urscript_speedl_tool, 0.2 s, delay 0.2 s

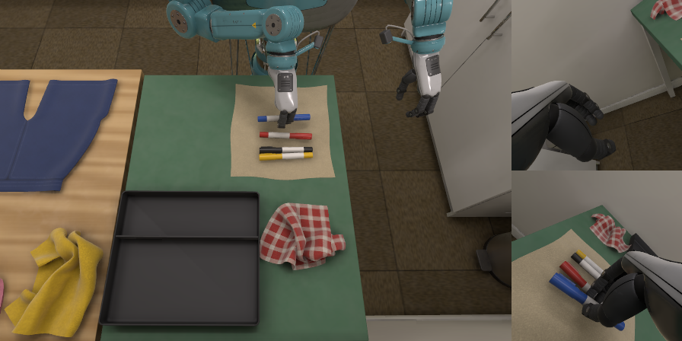R 80 656 417, 1 100 0, 2 0 -100, 9, tips 15 32 124, 20 55 125, 4 57 125. L 387 634 444, -2 100 -1, -39 0 92, 36, tips 15 -21 125, 22 -73 125, 4 -72 126. Base. Camera 699, 1 93 38, 100 -1 0

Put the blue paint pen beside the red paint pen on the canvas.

speedl(in_tool([-0.002, 0.049, 0.032, 0.00, 0.00, 0.00]), a=5) # right
rq_move(255) # right
set_thumb([0.000, 0.000, 0.000]) # right
set_index([0.000, 0.000, 0.000]) # right
set_middle([0.000, 0.000, 0.000]) # right
speedl(in_tool([0.134, -0.074, 0.009, -0.02, -0.03, 1.09]), a=5) # left
rq_move(153) # left
set_thumb([0.000, 0.000, 0.000]) # left
set_index([0.000, 0.000, 0.000]) # left
set_middle([0.000, 0.000, 0.000]) # left
set_base([0.000, 0.000, 0.00])
